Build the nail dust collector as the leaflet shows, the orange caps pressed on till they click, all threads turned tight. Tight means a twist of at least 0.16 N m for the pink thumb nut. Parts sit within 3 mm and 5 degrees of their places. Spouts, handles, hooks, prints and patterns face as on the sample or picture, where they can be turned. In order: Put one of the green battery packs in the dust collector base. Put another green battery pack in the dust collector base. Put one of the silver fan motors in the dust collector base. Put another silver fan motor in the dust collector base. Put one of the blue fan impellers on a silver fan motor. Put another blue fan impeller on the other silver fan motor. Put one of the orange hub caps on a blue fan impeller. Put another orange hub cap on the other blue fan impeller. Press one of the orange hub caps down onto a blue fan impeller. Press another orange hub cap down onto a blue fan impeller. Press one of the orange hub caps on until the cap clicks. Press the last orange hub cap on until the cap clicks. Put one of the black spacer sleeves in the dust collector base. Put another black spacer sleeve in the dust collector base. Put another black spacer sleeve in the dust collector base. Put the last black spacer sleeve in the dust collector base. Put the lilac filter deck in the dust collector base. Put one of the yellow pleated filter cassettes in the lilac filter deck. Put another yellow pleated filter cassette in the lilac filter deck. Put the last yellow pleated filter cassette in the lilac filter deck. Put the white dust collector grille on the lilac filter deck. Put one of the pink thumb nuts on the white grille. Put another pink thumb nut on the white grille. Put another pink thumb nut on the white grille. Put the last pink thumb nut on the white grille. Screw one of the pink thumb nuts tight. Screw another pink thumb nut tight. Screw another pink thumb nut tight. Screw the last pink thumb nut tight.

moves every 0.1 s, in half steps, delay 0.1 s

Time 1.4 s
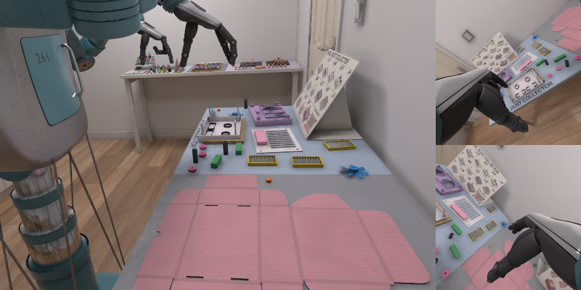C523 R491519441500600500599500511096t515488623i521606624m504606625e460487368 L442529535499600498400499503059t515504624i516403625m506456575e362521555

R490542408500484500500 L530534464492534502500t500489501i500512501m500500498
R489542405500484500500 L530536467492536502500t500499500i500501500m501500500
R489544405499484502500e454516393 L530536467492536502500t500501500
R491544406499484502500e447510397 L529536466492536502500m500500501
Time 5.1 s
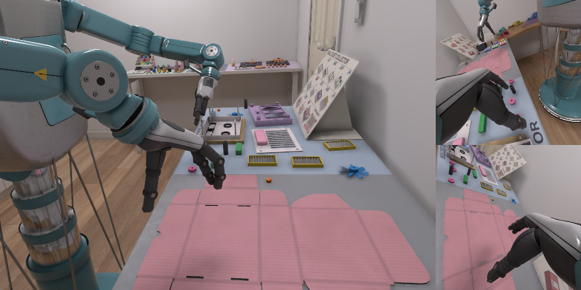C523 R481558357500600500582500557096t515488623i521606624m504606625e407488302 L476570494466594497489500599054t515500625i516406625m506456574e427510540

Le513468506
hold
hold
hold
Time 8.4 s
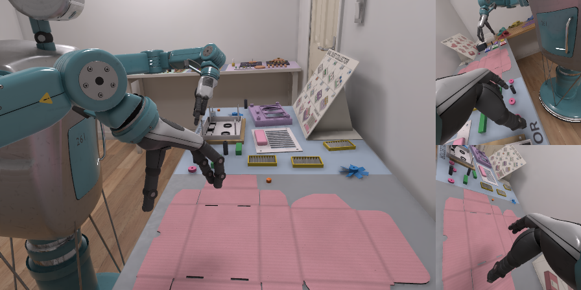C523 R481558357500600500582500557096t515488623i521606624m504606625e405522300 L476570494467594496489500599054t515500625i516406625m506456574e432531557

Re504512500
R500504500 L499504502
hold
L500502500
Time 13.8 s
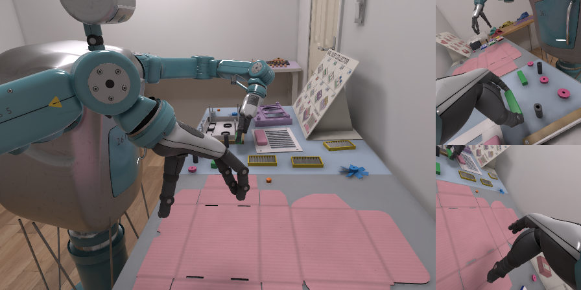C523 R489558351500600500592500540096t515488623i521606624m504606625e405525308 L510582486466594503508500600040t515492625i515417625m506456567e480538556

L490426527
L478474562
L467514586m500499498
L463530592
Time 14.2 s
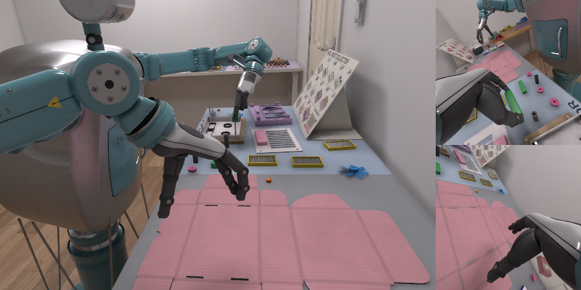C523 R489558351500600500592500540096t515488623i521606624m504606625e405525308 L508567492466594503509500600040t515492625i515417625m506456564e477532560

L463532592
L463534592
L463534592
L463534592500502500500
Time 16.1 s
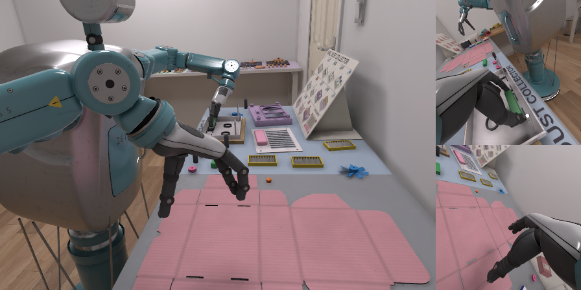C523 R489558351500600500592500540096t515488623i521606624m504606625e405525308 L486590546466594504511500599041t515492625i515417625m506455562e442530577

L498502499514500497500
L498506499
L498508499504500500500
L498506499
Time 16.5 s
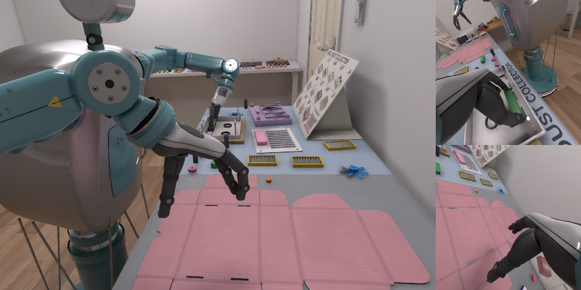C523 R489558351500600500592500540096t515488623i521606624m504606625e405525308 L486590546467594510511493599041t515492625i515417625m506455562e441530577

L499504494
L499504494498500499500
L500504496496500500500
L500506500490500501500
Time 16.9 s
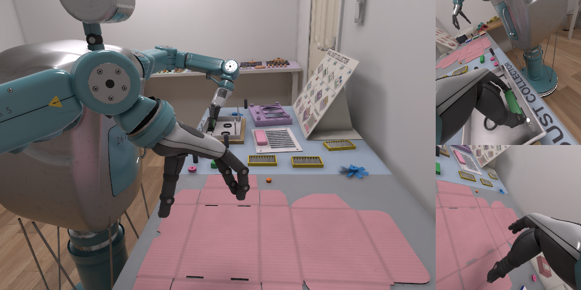C523 R489558351500600500592500540096t515488623i521606624m504606625e405525308 L486591545467594510511494599041t515493624i515418625m506455562e441530577

L501508503485500502500
L502514504487500501500
L501518503492500502500
L499516502494500501500
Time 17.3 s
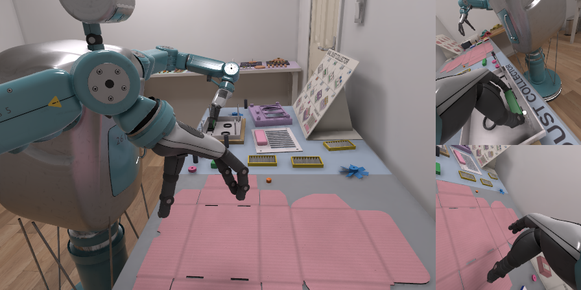C523 R489558351500600500592500540096t515488623i521606624m504606625e405525308 L486593546466594502511502599041t515493624i515418625m506455562e442530577

hold
L499510502
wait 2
L499506502
L500504500t499484499i502514499
L500502500t500495500i501505500
L498502499t500501500i500499500
L498502499t500501500
Lt500501500i500498500
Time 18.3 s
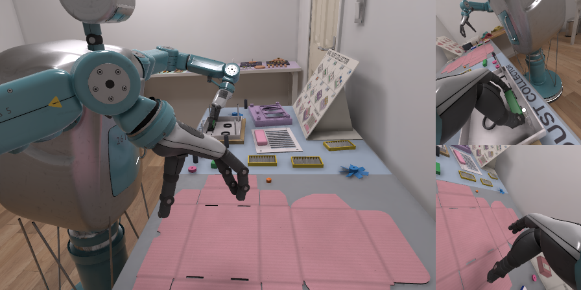C523 R489558351500600500592500540096t515488623i521606624m504606625e405525308 L486593546466594500511504599043t516495624i516417625m506455562e442531577

Lt500502500i500498500
Lt500503500i500497500
hold
Lt499500500i500496500m500501504
Lt500498500m500502507
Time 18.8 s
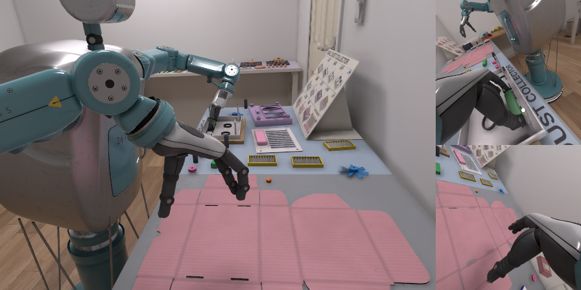C523 R489558351500600500592500540096t515488623i521606624m504606625e405525308 L486593545466594500511504599049t516498624i515413625m506455563e442531577

L502492501503500499500t500498500m500502507
L502480504507500500500t500498500m500500506
L502476504507500500500t500495500i500507500m500499506
Lt500489500i500512500m500499504
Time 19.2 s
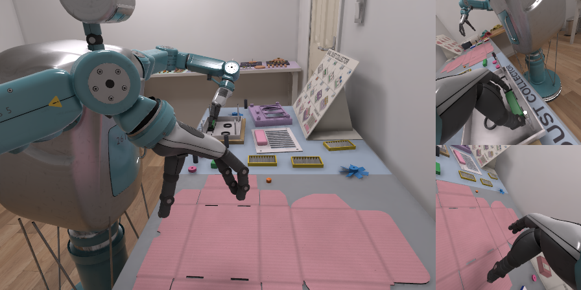C523 R489558351500600500592500540096t515488623i521606624m504606625e405525308 L486590546466594503511501599047t515496624i515411625m506457571e442530577

L500496500t500488500i500513500
Lt500490500i500505500
Lt500497500i500503500
Lt500498500
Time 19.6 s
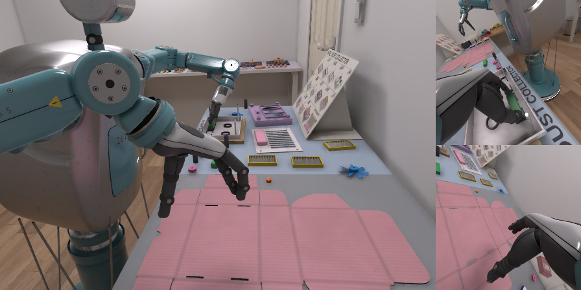C523 R489558351500600500592500540096t515488623i521606624m504606625e405525308 L486589546466594504511500599028t515483624i515423625m506456574e441530577

Lt500501500
Lt500491499i501510499m500500499
L500502500t500498500i500501500m500501500
L500508500t500492499i500507499m500500499
L500514500t499502500i499496500m500500501
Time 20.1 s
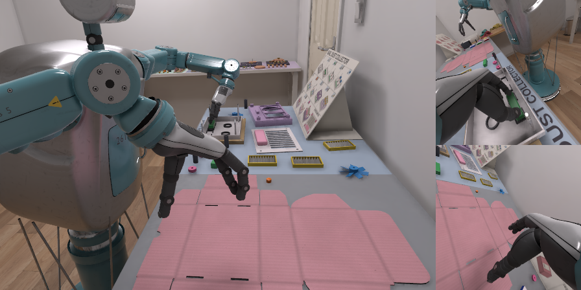C523 R489558351500600500592500540096t515488623i521606624m504606625e405525308 L486589546466594504511500599021t515479624i516429625m506457574e441530577

L500518500i499496500
L499522502t499505501i499494501
L499528502
L499524502t498510501i499491501
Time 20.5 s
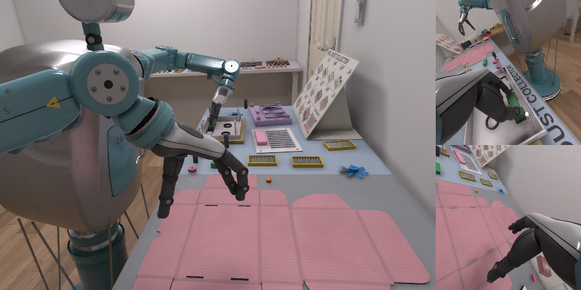C523 R489558350500600500592500540096t515488623i521606624m504606625e405525308 L486590546466594504511500599020t517477623i516429625m506457575e442530577

L498514503t497511501i498489501
L498506503t497512501i498488501
L496498502500500500500t496512501i498487501
L497496501t498507500
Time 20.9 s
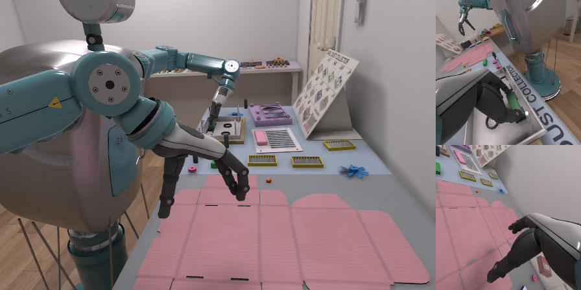C523 R489558351500600500592500540096t515488623i521606624m504606625e405525308 L486590546466594504511500599031t515486624i515423625m506457575e442530577

Lt500498500i500498500
L500496500t501495500i501505500
Li501506500
hold
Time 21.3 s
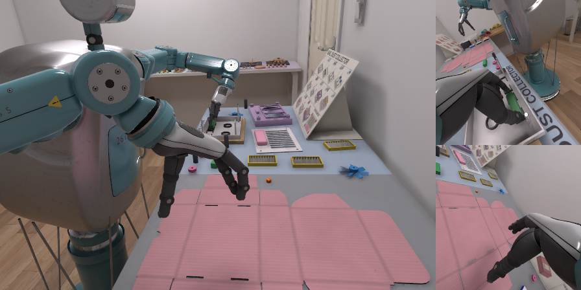C523 R489558351500600500592500540096t515488623i521606624m504606625e405525308 L486589546466594504511500599033t515486625i515419626m506457575e441530577

L501498498
L501482484
L503466466500502500500t500503500i500497500
L504470434500504500500t500509500i500491500
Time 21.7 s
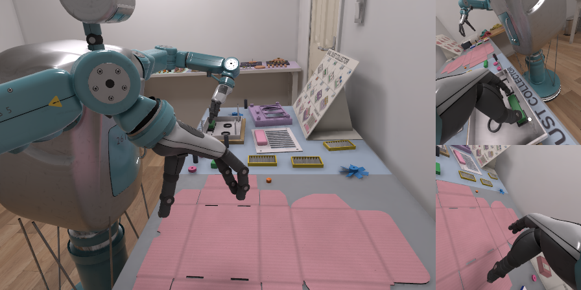C523 R489558351500600500592500540096t515488623i521606624m504606625e405525308 L486587544466594504511500599031t515485625i515422626m506457575e441530577

L506482404500504500500t500514500i500486500
L506490390499504502500t500513500i500488500
L507492388499506502500i500493499
L507492388498506499500
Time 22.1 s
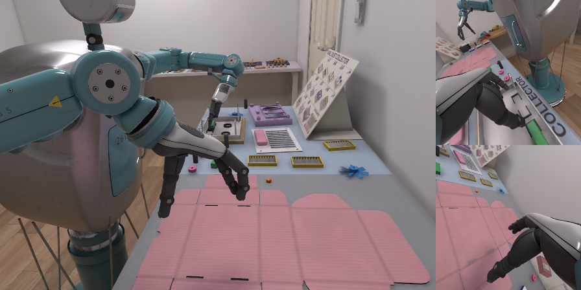C523 R489558351500600500592500540096t515488623i521606624m504606625e405525308 L488583524466594505515500599052t515499625i515407626m506457575e447532576

L507492388498504499500
L505492387500504500500e571518467
L507492388500504500500
L507490388498504499500
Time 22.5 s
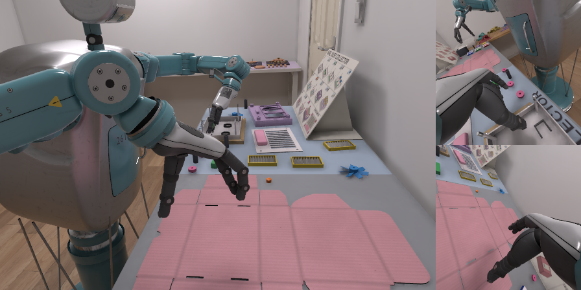C523 R489558351500600500592500540096t515488623i521606624m504606625e405525308 L489581500466594507519499598055t515501625i515406625m506457575e460536570

L506492390497506501500
L506492390
L508494391498504499500e573512430
L505510406498504499500e558510435
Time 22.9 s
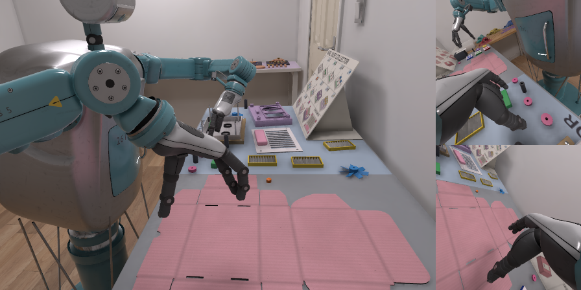C523 R489558351500600500592500540096t515488623i521606624m504606625e405525308 L491579477466594508522500598055t515501625i515406625m506457575e477541558

L505528429
L503540462
L500540488500500500500
L500524500
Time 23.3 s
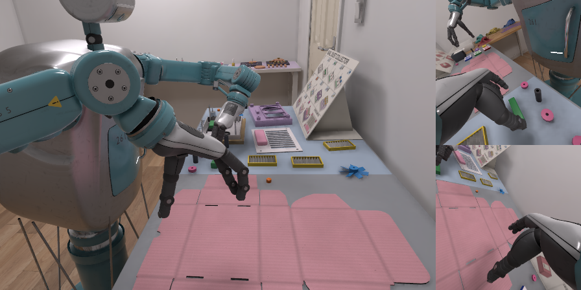C523 R489558351500600500592500540096t515488623i521606624m504606625e405525308 L491585464466594508524500597055t515501625i515406625m506457575e486544547

hold
L500502500
hold
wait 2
L503516499
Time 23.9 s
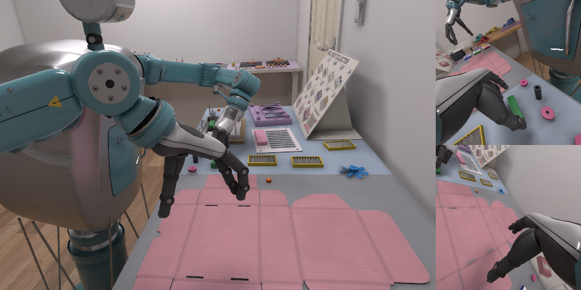C523 R489558351500600500592500540096t515488623i521606624m504606625e405525308 L491587464467594508524500597055t515501625i515406625m506457575e486546547

L503530499
L503534499
L500530500t500498500i500504501
L500518500t500493500i500510501
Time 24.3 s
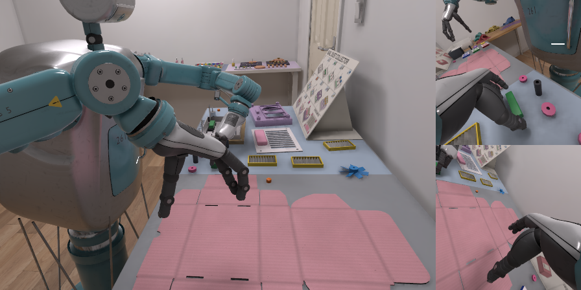C523 R489558351500600500592500540096t515488623i521606624m504606625e405525308 L492593464467594508524500597055t515501625i515406625m506457575e486548547

L500508500t500489500i500512500
Lt500490500i500509500
Lt500495500i500508500
Lt501496500i501505500m500500499
Lt501488500i501512499m500500497
Lt501480499i502518498
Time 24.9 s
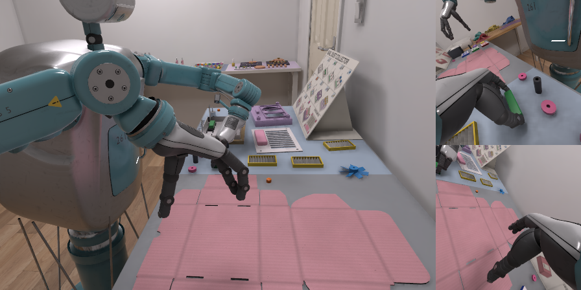C523 R489558351500600500592500540096t515488623i521606624m504606625e405525308 L492595464467594508524500597042t515494625i515417626m506457574e485549546

Lm500500497
Lt501479498i502519497m500500497
L500484500m500500497
L500456500m500500497
L498436515500498500500m500500497
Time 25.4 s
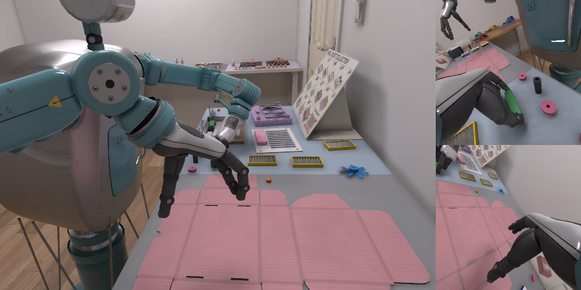C523 R489558351500600500592500540096t515488623i521606624m504606625e405525308 L492594464467594508524500597040t515492625i516417625m506457569e485549547

L494432546500496500500
L490440576500494500500m500500497e458458563
L488454597500494500500
L487464606499494502500
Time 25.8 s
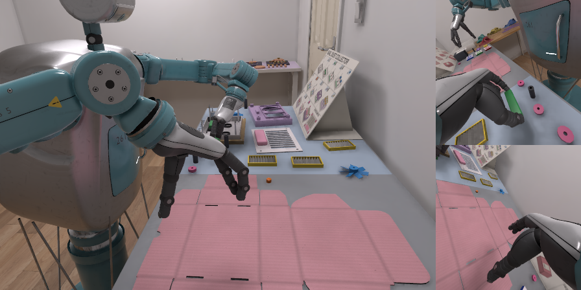C523 R489558351500600500592500540096t515488623i521606624m504606625e405525308 L491580473467594507521500598040t515492625i516417625m506456566e481542554

L485468609499496502500m500499498
L484470611502496501500
L487470610502496501500
L487470610502496501500
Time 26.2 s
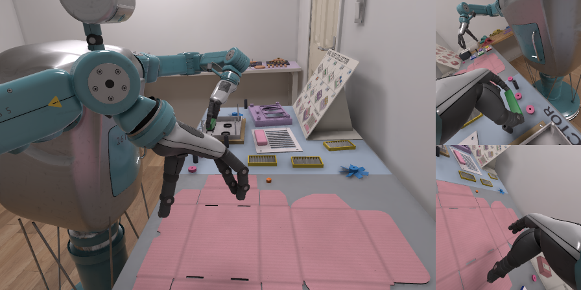C523 R489558351500600500592500540096t515488623i521606624m504606625e405525308 L488573496467594505517500599041t515492625i516417625m506456563e464536569

L487472610502496501500
L487496598502496501500
L489540581502496501500
L495574553502496501500
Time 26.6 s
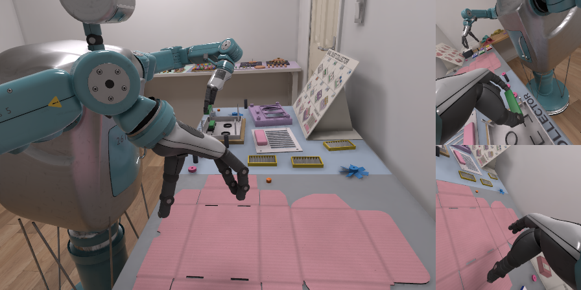C523 R489558351500600500592500540096t515488623i521606624m504606625e405525308 L485568518467594504513500599041t515492625i516417625m506455563e448530576

L498588525502496501500
L501580506
L500562500500498500500
L501538498
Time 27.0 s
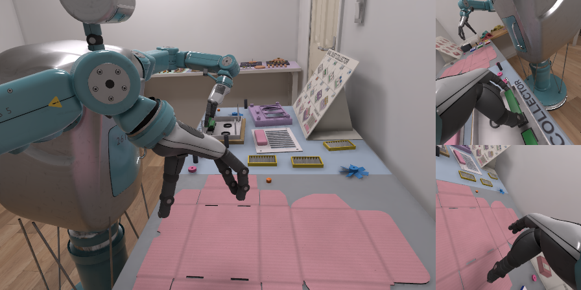C523 R489558351500600500592500540096t515488623i521606624m504606625e405525308 L484585525466594504511500599041t515492625i516417625m506455563e444531577

L500516500
hold
hold
hold
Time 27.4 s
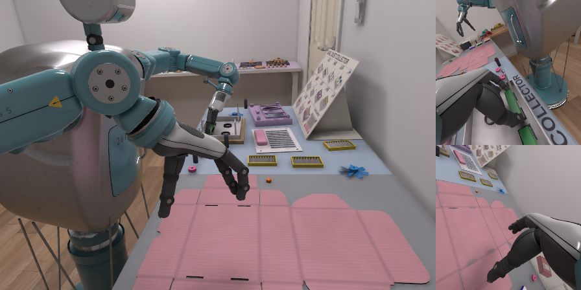C523 R489558351500600500592500540096t515488623i521606624m504606625e405525308 L484590525466594504510500599041t515492625i516417625m506455563e444532577

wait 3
L499500497508500498500t502480498i500520498
L499502497514500497500
L501504498511500498500
L501508498
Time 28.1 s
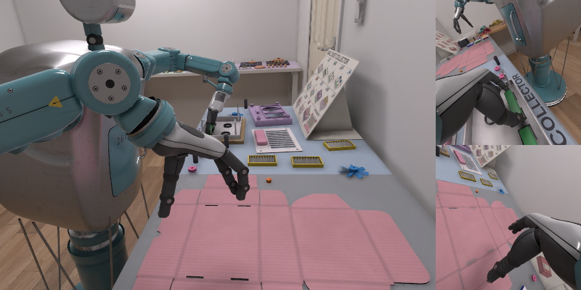C523 R489558351500600500592500540096t515488623i521606624m504606625e405525308 L484590525467594508510495599041t516492625i514417625m506455563e444532577

L499506497
L499504494
L500504496
L499504497497500501500
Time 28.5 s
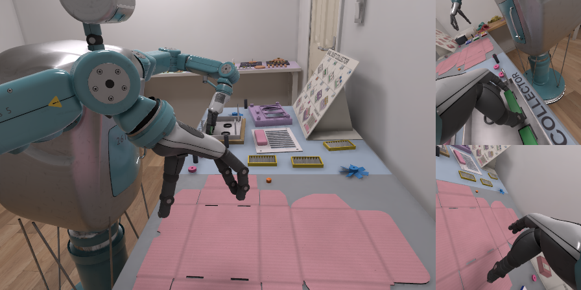C523 R489558351500600500592500540096t515488623i521606624m504606625e405525308 L484591524467594510510493599041t516492625i514417625m506455563e445532577

L500508500490500501500
L501512503485498502500
L501516506487498501500
L501518506492500502500
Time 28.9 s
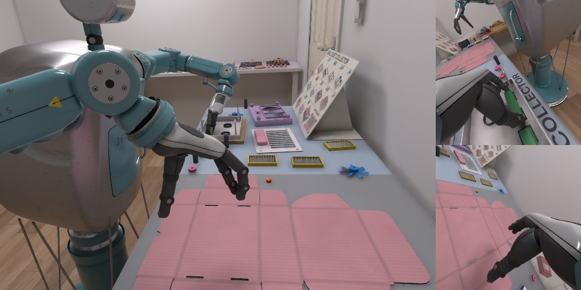C523 R489558351500600500592500540096t515488623i521606624m504606625e405525308 L484592524466594504510499599042t516494624i515419626m506455563e444532577

L502516504t499477498i502518498
hold
L502510501t497478498
hold
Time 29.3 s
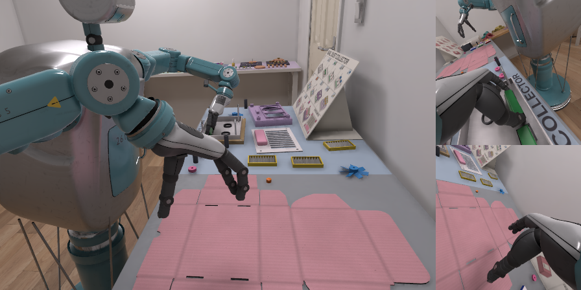C523 R489558351500600500592500540096t515488623i521606624m504606625e405525308 L484593525466594500510503599041t518493624i516418626m506455563e445532577

hold
L502506501
L502502501t497484499i501514498
Lt499495500i500505500
L501502498t500501500i500499500
Lt500501500i500499500
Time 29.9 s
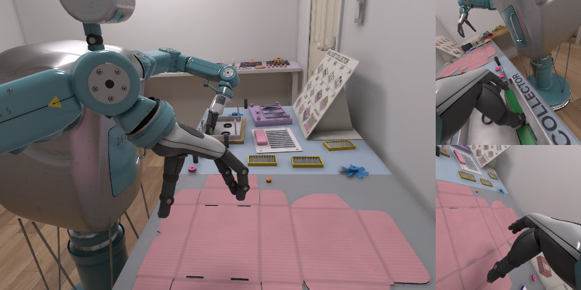C523 R489558351500600500592500540096t515488623i521606624m504606625e405525308 L484593525466594501510503599042t518494624i516417626m506455563e444532577

Lt500501500i500499500
Lt500502500i500498500
Lt500503500i500496500
Lt500503500i500497500
Lt499500500i500496500m500501504
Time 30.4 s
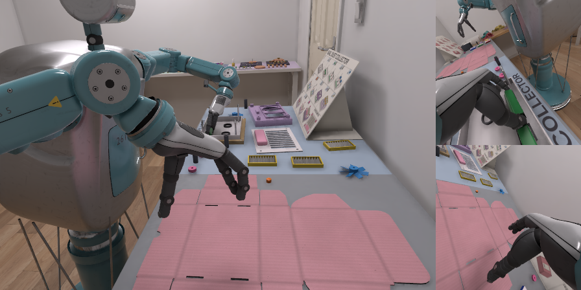C523 R489558351500600500592500540096t515488623i521606624m504606625e405525308 L484593524466594501510503599048t518498624i516414626m506455563e445532577

Lt498499500i500498500m500501505
L499496502501498498500t497500500i500497500m500500506
L495492504506496499500m500500506
L495492504507496500500t499494500i500505500m500500506
